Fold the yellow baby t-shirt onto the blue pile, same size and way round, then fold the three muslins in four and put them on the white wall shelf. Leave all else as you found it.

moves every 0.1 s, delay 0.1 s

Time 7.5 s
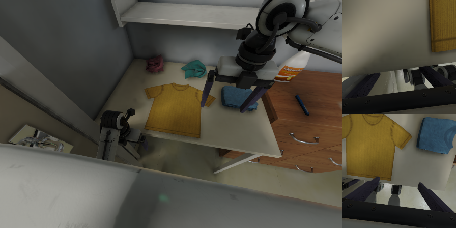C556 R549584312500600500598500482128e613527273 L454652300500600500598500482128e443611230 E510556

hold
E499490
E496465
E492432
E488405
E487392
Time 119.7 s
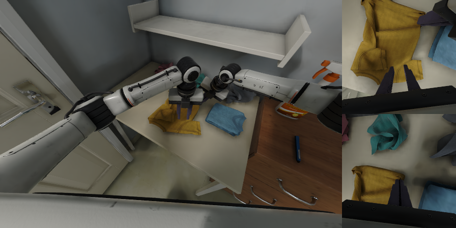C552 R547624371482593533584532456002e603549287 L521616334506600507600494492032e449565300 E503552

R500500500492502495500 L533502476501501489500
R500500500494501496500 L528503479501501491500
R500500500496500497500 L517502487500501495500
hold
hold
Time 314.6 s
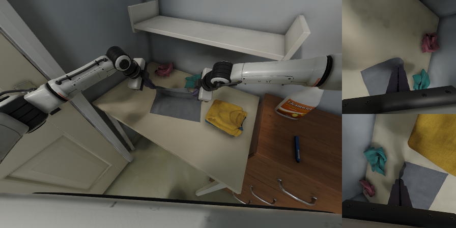C552 R535607367489582557482555418003e601527289 L478604378528582549518445582001e406558294 E503552

R498510481501500498500 L496512478501500500500
R499512482501501498500 L497514479501500500500
R499513483501501499500 L497516480501500500500
R499513484501501499500 L498516483502500500500e488505489
R499513487 L498516485
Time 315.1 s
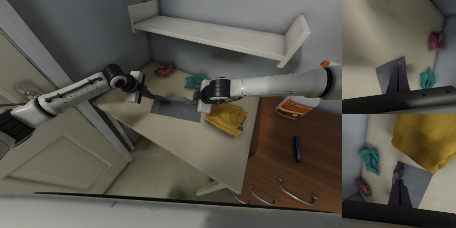C552 R535612358491580559483557420003e603530288 L476610367528581551518443580001e398563286 E503552

R499513490500501498500 L498515487
R500512491500501498500 L498514489500500500500
R500511492501501498500 L498514490501500500500
R500511493 L499513491
R500511494500501499500e495503503 L499512493
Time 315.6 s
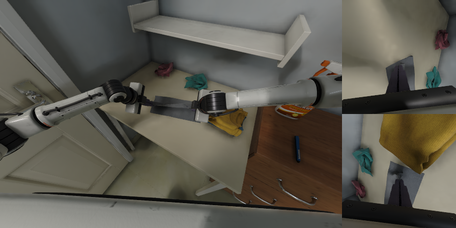C552 R534619352494580560483558421003e602534289 L475618360528580553517441579001e394566282 E503552

R500506497e497500502 L499507496500500500500
R500502499
hold
hold
R500501498496500500500 L500501500496500501500
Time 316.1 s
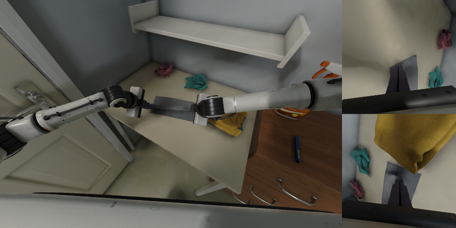C552 R534622350495580560483559421003e601536289 L475622358529580553517441579001e393567280 E503552

R500502495491500500500 L500503499491499503500
R500502494488501501500 L500503498488499504500
R499503495486501501500 L500503498487499505500
R499503495484501501500 L500504498485499505500
R499503494483501502500 L500505498484499505500
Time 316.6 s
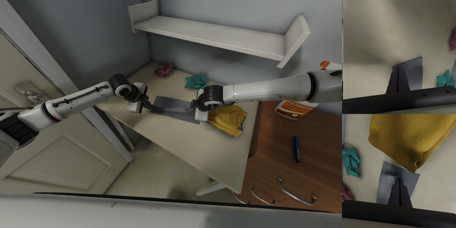C552 R533624348495590543481541411003e600533290 L475624357523590537519459589001e399565286 E503552

R499504495484501502500 L500504498485499506500
R500504496485501501500 L500503498486499506500
R499504496487500500500 L500503499488499505500
R499503497489500501517 L500503500490499504518
L500502500494500502500
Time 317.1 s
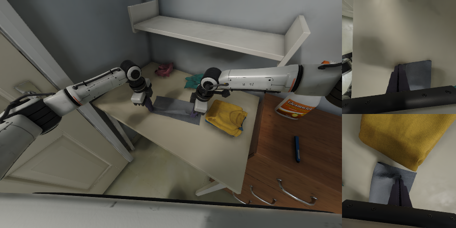C552 R533625345493598518480516403003e595534292 L475626356514598513521484597001e412562295 E503552

R500501500
R500501499500500499500
hold
hold
hold
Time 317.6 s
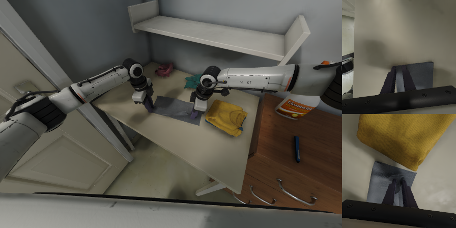C552 R533626345492599513479511403020e594535293 L475626356513599508521490597019e415561297 E503552

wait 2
R500500499 L500500498
R499500497 L499500496
R499500495 L499500495
R499501493 L499501493
R499501492 L498501492
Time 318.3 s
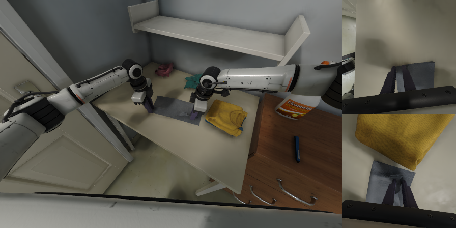C552 R533626344492599513479511403020e594535293 L475626355513599508521489597019e414562296 E503552

R498500491 L498500491e491498497
R497500490e502496499 L498500490
R498500490e500495500 L498500490
R498500491 L498501490500500500500
R498500490 L498501490
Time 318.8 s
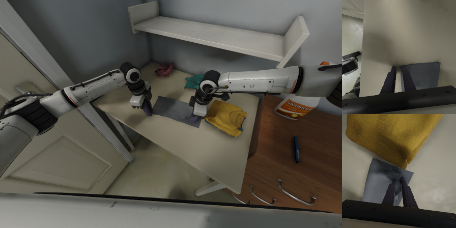C552 R532627339493599513479511403020e596533292 L474627350513599508521489597019e410562294 E503552

R498499490 L498499491
R498499491 L498498491
R498493491 L498493491
R498488492 L498488492
R499490495 L499490495
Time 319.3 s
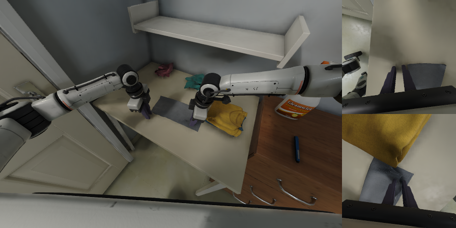C552 R530625333493599513479511403020e597532291 L473625344512599509521489597019e406562292 E503552

hold
hold
hold
R500493499499500501503
R501486497499499501506
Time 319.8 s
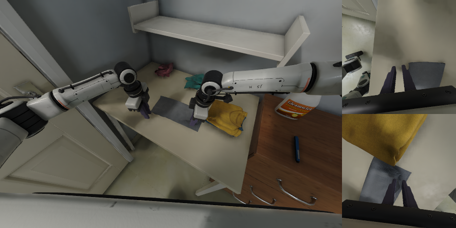C552 R530623332492599513479511403020e598530291 L473623343512599508521489597019e405561292 E503552

R503484494500497500500
R504486491500494500507
R507488487500491500500
R510491484500489500500
R511494483500490500500
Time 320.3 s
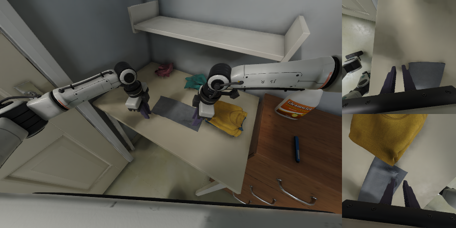C552 R532615328491599512488510401027e603527288 L473623343513599508521489597019e405561292 E503552

R511497484499492500500
R507499490
hold
hold
R500500500500500500500
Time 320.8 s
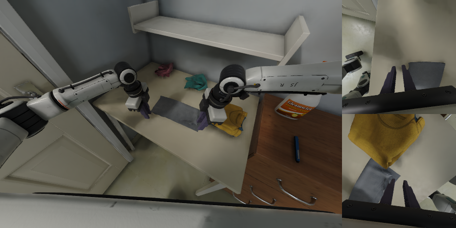C552 R536613321489599510500510401027e609526283 L473623343512599508521489597019e405561292 E503552

R500500500
R499500501500500500504
R495501506500504499500
R490502511499509499507
R487504515499512499500e479498513
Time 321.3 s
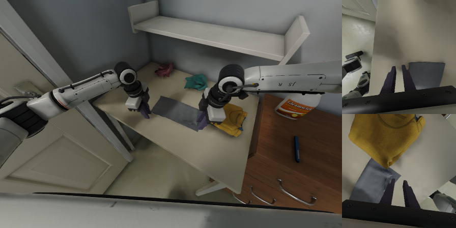C552 R535613323490599510497510401027e607526285 L473623343512599508521489597019e405561292 E503552

R486506516499514499503
R485508516499516499500
R485511515499516499500
R488516512499514499500
R492519509499512499500
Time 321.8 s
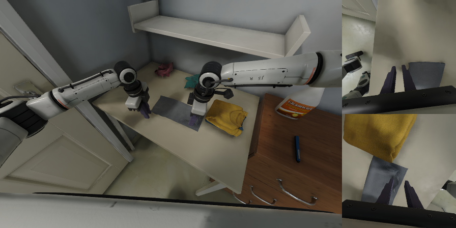C552 R528617331495599509470508405036e595527292 L473622343512599508521489597019e405561292 E503552

R496519505500507500500
R498517502
R500510500
hold
R500500500
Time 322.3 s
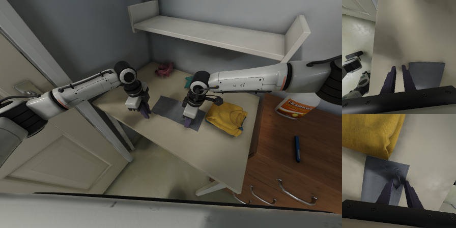C552 R525626333497600509460507409036e590532294 L473622343512599508521489597019e405561292 E503552

hold
R500500500500500500492
hold
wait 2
R500500500500500500490
hold
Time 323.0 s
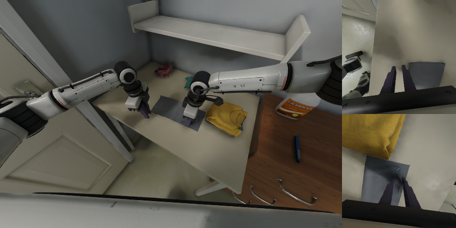C552 R525626334497600509460507409028e590532294 L473622343512599508521489597019e405561292 E503552

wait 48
R500500500500500500491
hold
hold
hold
R500500500500500500497
hold
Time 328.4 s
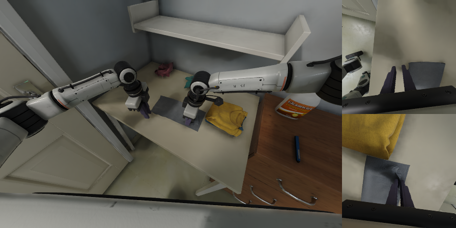C552 R525626334497600509460507409004e590532294 L473622343512599508521489597019e405561292 E503552

R500500500500500500505
hold
hold
hold
R500500500500500500495
hold
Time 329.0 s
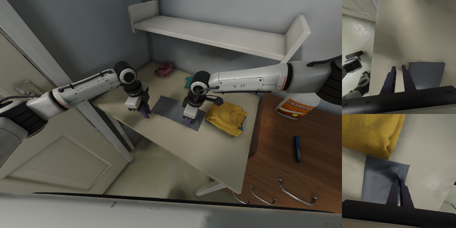C552 R525626334497600509460507409007e590532294 L473622343512599508521489597019e405561292 E503552

R500501500
hold
hold
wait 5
R501496500503500498500
R502492501505500495500
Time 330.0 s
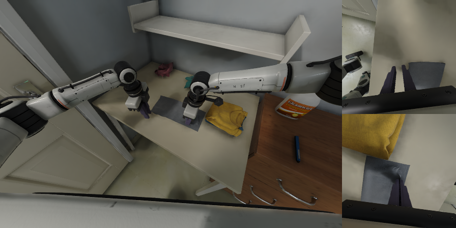C552 R525626334497600509460507409002e590532294 L473622343512599508521489597019e405561292 E503552

R502490500507500493500
R501490499509501493500
R501490499510501493500
R501492498510501493500
R501494498509500493500
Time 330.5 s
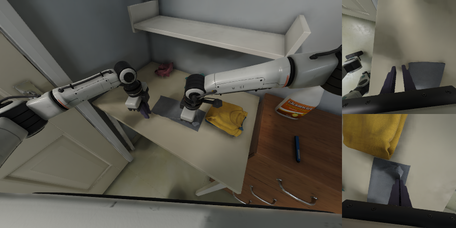C552 R526621333508597524461525412002e586526295 L473622343512599508521489597019e405561292 E503552

R500496498507500495500
R500498499504500497500
hold
hold
R501500499504499502500
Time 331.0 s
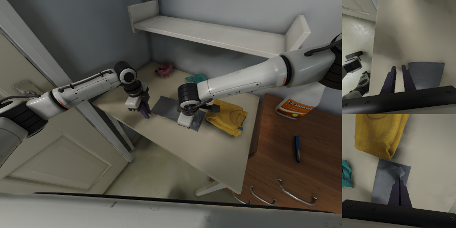C552 R526619333516593534463537415002e582523296 L473622343512599508521489597019e405561292 E503552

R502500497508498503500
R503501497511497504500
R504501497512496504500e509500497
R504501496513495504500
R503501496514494504500
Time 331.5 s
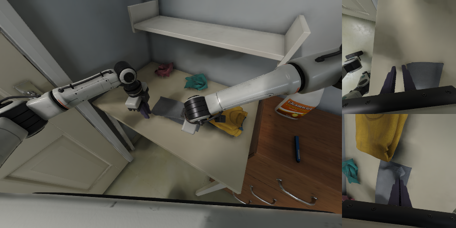C552 R528620331509587549464548420002e587523295 L473622343513599508521489597019e405561292 E503552

R503503496513494504500
R503502496512494503500
R503502497511495503500
R502502498509496502500
R501501498505498501500
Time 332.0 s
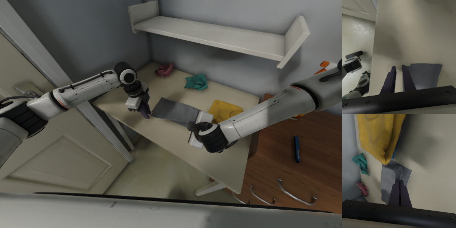C552 R529621329497574567469563429002e593530293 L473623343512599508521489597019e405561292 E503552

R500500500
hold
hold
hold
hold
L500500500500504501500
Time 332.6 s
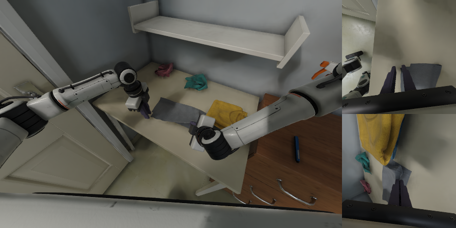C552 R530621329495570571469567432002e594532293 L473623343512599508521489597019e405561292 E503552

L500499500500509501503
L500498500500510502500
L500499500501511502500
L501499500501512502500
L500499500500513502503
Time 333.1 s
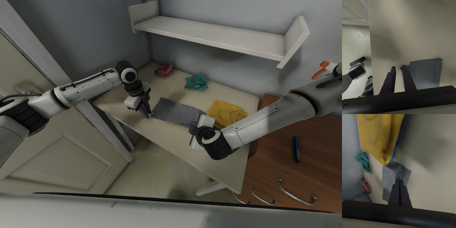C552 R530621329495570571469567432002e594532293 L473622343511599507535489593021e406560293 E503552

L501499500500514502500
L502500500500515502500
L502500500501516503500
L501499501501516503503
L502499501500517503500
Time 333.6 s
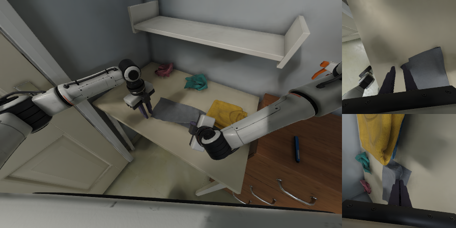C552 R530621329495570571469567432002e594532293 L473622343508600505560491579024e408559294 E503552

L502500501500518503500
L502500501501517503500
L502500501501517502500
L504501502500516502500
L505502502499515501503
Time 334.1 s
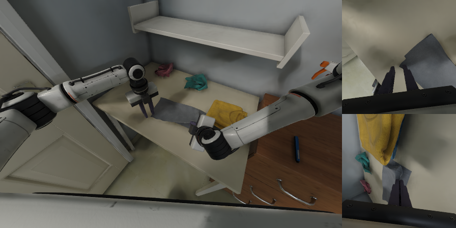C552 R530621329495570571469567432002e594532293 L475622344505600504585494552027e411558296 E503552

L504503502499514501500
L503504502499513501500e506497504
Re498497500 L502505501499511501500e504497503
L502506500500508500500
L501508500500504500500
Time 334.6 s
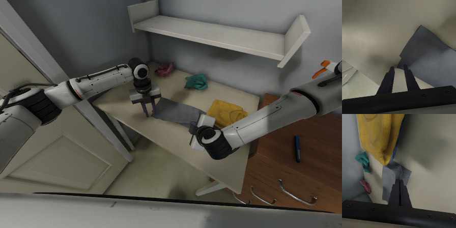C552 R530621329495570571469567432002e594531293 L476623345503600501595497531030e415556298 E503552

L500509500
L500506500
L500502500
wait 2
L500501500
hold
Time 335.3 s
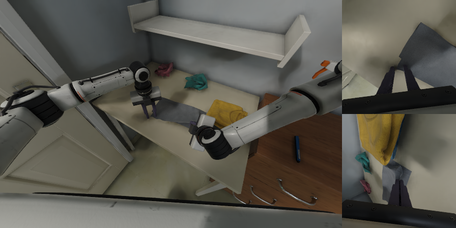C552 R529621329495570571469567432002e593530293 L477626345503600501596497527030e415557298 E503552

L500502500
hold
L500502500500500500495
hold
L500502500
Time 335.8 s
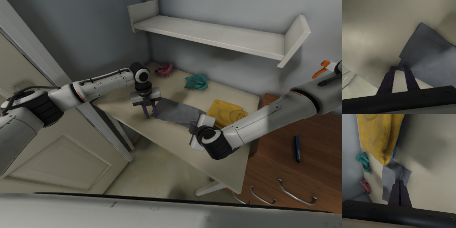C552 R530621329495570571469567432002e593530293 L477627345503600501596497528030e415558298 E503552

hold
L500502500
hold
L500502500500500500496
hold
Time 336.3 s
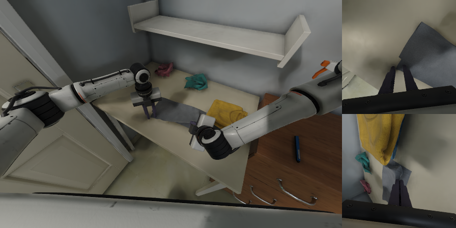C552 R530621329495570571469567432002e593530293 L477628345503600501596497528025e415558298 E503552

L500503500500500500493
hold
L499503499
hold
L499504499499500501497
hold
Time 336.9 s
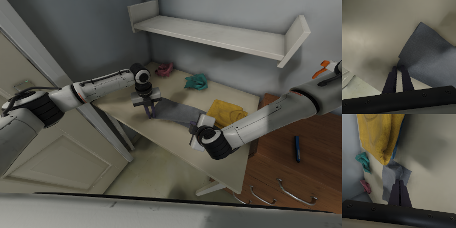C552 R529621329495570571469567432002e593530293 L477628345504600501596496527014e415558298 E503552

hold
hold
L498503499500500500494
L498503499500500500494
hold
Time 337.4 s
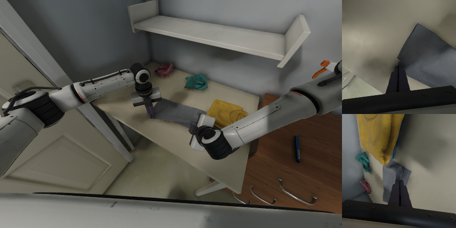C552 R529621329495570571469567432002e593530293 L477628345504600501596496527001e415558298 E503552

L498504500
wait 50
R501498502500503500500 L499498502500499500500
R501495504499505500500 L500491504501497499500
R501493505498506499500 L501485507501496498500
R502492505499506499500 L502484507501497497500
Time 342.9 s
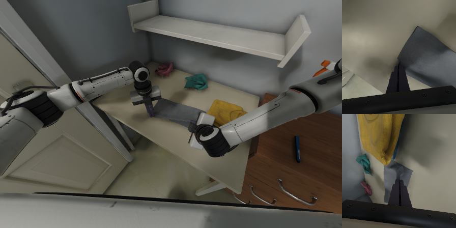C552 R530620330497570571467566433002e593530293 L477626346505600502595495529001e415558298 E503552

R502491505499504500500 L504485509503497497500
R502490505498502500500 L505485511504497496500
R502489507498501500500 L505485512503497496500
R503489508498501500500 L506485513503496496500
R504488509498501500500 L508485516504496496500
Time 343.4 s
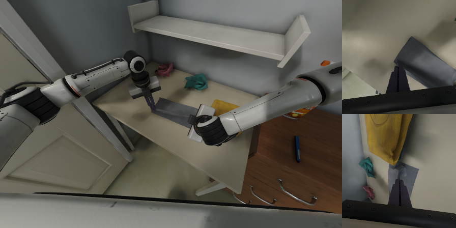C552 R531614333502573568462564433002e593525293 L480617352512599508593486535001e414555298 E503552

R504487509498501500500 L509485518505496496500
R505486511498501500500 L509485519505496495500
R505487512e505486495 L510485519505496495500
R506486514498501500500 L511486520505495495500
R508486515498501501500 L512485522505495494500
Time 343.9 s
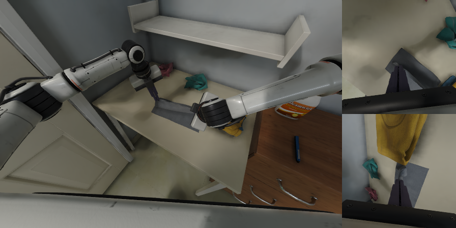C552 R533607339503575566461562431002e596519290 L484609361519597516588476540001e416553300 E503552

R509486518498500501500 L513486524505495494500
R511487520498500500500 L514487525506495494500
R512491522498501501500 L514491526506495494500
R512495524498500501500 L515495528506496495500e513497504
R515499528 L517499530506496495500
